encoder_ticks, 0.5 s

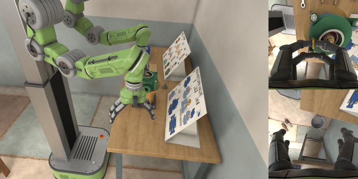R joints 24 -21 90 48 110 159 70, 445 -360 307, 0 -1 -100, 96 28 0, 126, tips 18 -82 142, 18 82 142, -18 82 142, -18 -82 142. L joints -17 -26 76 61 130 141 -31, 443 68 231, 1 -7 -100, 100 9 0, 1, tips 19 8 130, 18 -8 130, -18 -6 129, -18 5 129. Torso joints 831. Base. Camera 483 -854 836, -5 78 -62, 99 11 5
2318,1806,3071,2598,3296,3857,2848,126,18,-82,142,18,82,142,-18,82,142,-18,-82,142,1855,1751,2917,2739,3524,3649,1700,1,19,8,130,18,-8,130,-18,-6,129,-18,5,129,831,0,0,2048

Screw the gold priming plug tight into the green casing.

2317,1806,3075,2596,3295,3859,2847,126,18,-83,141,18,82,142,-18,82,142,-18,-82,142,1857,1705,3028,2628,3512,3654,994,0,19,-9,117,18,18,109,-18,17,111,-18,-19,110,830,0,0,2048
